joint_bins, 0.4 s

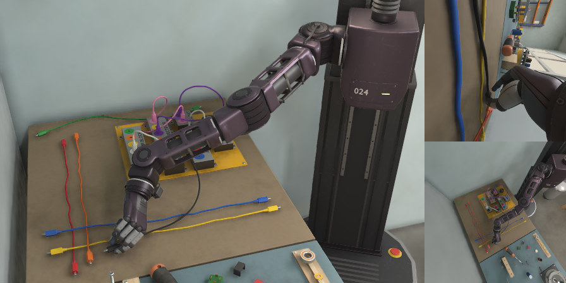R joints 79 20 112 41 -28 -54 -159, 652 -521 11, 56 -56 -62, 72 69 3, 9, tips 12 24 104, 13 55 105, 6 37 62, -8 34 55, -18 33 50. Torso joints 571. Base. Camera 1417 -104 829, -81 -21 -55, -24 97 -1

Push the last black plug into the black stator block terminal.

125 129 128 124 130 131 128 26 128 128 128 128 128 128 128 128 128 128 128 128 128 128 128 128 128 128 128
